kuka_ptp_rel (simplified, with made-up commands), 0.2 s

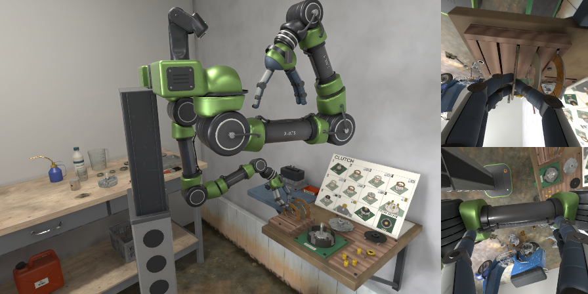R joints 0 79 129 0 112 0, 261 -219 1487, 0 0 -100, 100 0 0, 126, tips 0 -75 146, 12 74 147, -12 74 147. L joints 3 -3 111 21 -61 -157, 541 131 939, 15 -58 -80, 97 26 0, 0, tips 0 7 144, 12 -8 146, -12 -8 146. Torso joints 681. Base. Camera -168 -888 1576, 33 90 -27, 93 -35 -4

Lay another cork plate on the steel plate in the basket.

L: PTP_REL {A1 0.03, A2 0.14, A3 0.69, A4 -0.14, A5 -0.78, A6 0.31}
